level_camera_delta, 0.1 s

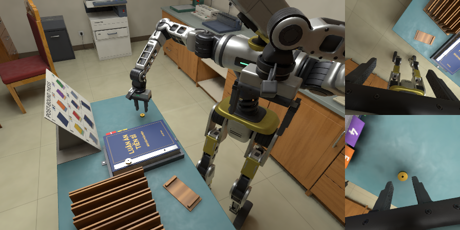R -165 700 893, 0 100 0, -96 0 27, 42. L 204 322 375, 0 100 0, -77 0 63, 110. Base. Camera 755, 0 64 77, 100 -1 0

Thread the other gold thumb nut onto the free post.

R499525499500500500500 L500500500 B500500500
